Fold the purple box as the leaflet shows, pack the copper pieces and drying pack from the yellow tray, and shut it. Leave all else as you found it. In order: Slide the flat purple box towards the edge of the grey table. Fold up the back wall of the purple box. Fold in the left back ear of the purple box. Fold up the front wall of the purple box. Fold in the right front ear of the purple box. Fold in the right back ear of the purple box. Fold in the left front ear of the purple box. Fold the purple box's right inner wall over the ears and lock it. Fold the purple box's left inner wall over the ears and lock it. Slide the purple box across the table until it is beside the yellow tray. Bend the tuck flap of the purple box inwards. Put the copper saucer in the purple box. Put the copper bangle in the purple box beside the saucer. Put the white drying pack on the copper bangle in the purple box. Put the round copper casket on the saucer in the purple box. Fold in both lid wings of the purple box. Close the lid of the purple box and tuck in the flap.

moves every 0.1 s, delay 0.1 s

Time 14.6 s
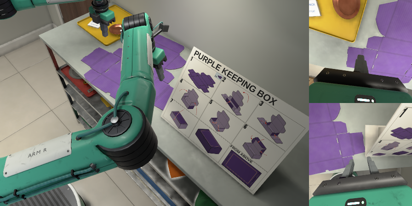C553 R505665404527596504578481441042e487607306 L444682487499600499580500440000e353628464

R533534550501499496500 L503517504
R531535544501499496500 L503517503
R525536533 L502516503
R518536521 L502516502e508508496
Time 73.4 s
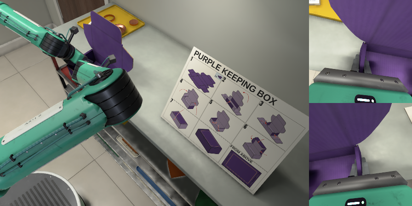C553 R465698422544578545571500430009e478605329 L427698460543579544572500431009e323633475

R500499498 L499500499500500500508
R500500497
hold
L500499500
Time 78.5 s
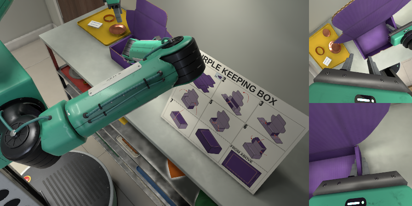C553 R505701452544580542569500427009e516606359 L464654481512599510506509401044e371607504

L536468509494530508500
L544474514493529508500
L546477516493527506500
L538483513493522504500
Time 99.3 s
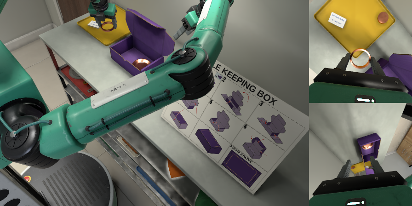C553 R527654448453585525428480433060e520605347 L447679499505595529599500484064e356614508

L534497450e551496487
L535500456e550499485
L532504464e544502485
L526509474e535505487
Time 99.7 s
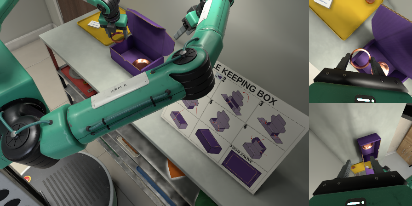C553 R527654448453585525428480433060e520605347 L462679478505595529599500483064e377612503

L518518485498499500500e524512492
L512533497495495500500e516522497
L507542504494493500500e509528501
L503541506495494500500e505527502
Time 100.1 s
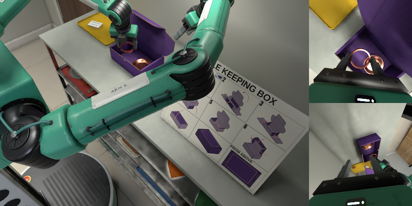C553 R527654448453585525428480433060e520605347 L470685471504596527599500484064e388616499

L500533504496496500500e502521502
L499521502
L499511500
hold
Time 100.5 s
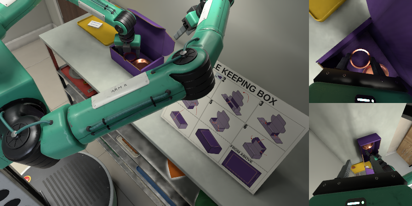C553 R527654448453585525428480433060e520605347 L472702473501598521600500492064e390625500

L499500500
L499499500
hold
L499499500500500500515
hold
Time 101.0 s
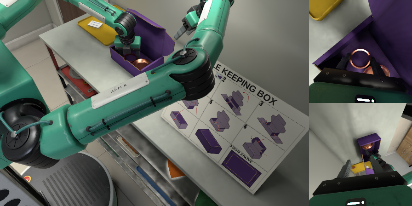C553 R527654448453585525428480433060e520605347 L472703473502598521600500492065e390626500

hold
hold
L499493499
L499480498501501500500
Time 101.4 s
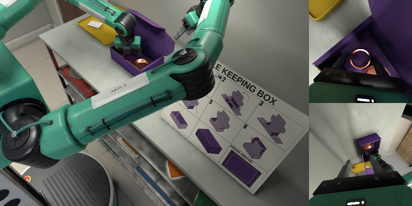C553 R527654448453585525428480433060e520605347 L472703473501598521600500492080e390626500

L497464496503503499500
L493451493507507499500e495471498
L483450500507509499500e485469501
L469463521e465481511
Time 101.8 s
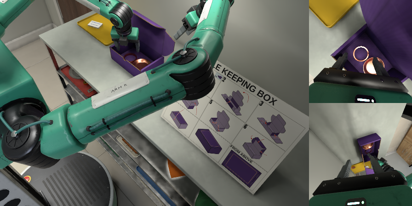C553 R527654448453585525428480433060e520605347 L470687471505596527599499485080e388618500

L459480542501502500500e449494518
L456492554500503500500e441502519
L456499558500504500500e439507516
L459501558500505500500e442509511
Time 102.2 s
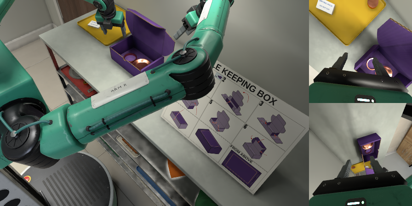C553 R527654448453585525428480433060e520605347 L455679487506596528598499480080e367613506

L462502557500506501500e447510507
L463507556499507501500e451513504
L463513555498507501500e455516502
L464518554497506501500e462516500
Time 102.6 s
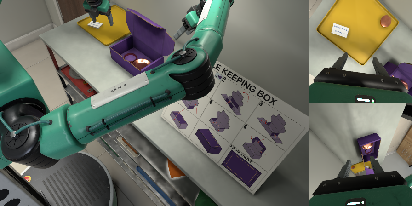C553 R527654448453585525428480433060e520605347 L436682515509596526595500470080e342617509

L466522552497507501500e470517499
L467526551496507502500e475515498
L473523541497506502500
L486511521
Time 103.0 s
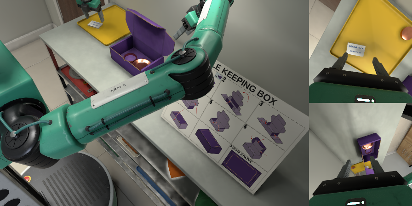C553 R527654448453585525428480433060e520605347 L421693537508598520592500461080e327624509

L497501503500501500500
hold
hold
hold
